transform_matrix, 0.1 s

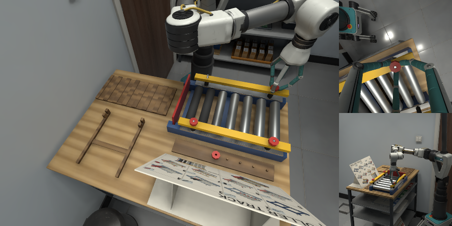R 551 -198 113, 0 0 -100, 91 -41 0, 24, tips 0 -19 199, 16 8 199, -15 11 199. Base. Camera 669 -819 683, -47 33 -82, 65 75 -7
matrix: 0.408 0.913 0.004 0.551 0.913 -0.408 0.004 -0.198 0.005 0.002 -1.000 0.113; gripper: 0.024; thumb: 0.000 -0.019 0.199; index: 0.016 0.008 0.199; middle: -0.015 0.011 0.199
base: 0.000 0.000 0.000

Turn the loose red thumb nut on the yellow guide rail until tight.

matrix: 0.671 0.742 -0.002 0.549 0.742 -0.671 -0.003 -0.197 -0.004 0.000 -1.000 0.113; gripper: 0.009; thumb: 0.000 0.003 0.191; index: -0.008 -0.007 0.189; middle: 0.006 -0.012 0.188
